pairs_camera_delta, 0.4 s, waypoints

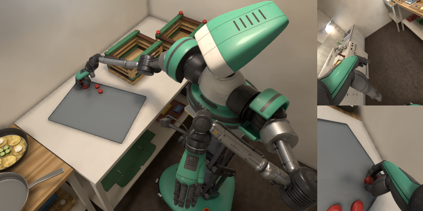R -457 -119 1699, 3 64 77, -99 10 -4, 18, tips 15 30 124, 24 63 125, 6 64 125, -9 40 62, -21 40 56. L 76 239 828, 4 64 77, 33 -73 59, 96, tips 15 12 123, 21 -106 124, 4 -106 125, -13 -107 122, -28 -104 102. Base. Camera 1244, -3 -63 -77

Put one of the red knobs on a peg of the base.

R: position x=+0 y=-4 z=-4 rotation rx=-0.1 ry=+0.0 rz=+0.1 grip=-15 thumb thumb_x=+0 thumb_y=+11 thumb_z=-3 index index_x=-1 index_y=-4 index_z=-1 middle middle_x=+0 middle_y=-6 middle_z=-2 ring ring_x=+0 ring_y=+0 ring_z=-4 little little_x=+0 little_y=+0 little_z=-3 | L: position x=+0 y=+0 z=+0 rotation rx=+0.2 ry=+0.0 rz=+0.3 | base forward=+0 left=+0 turn_left=+0.0
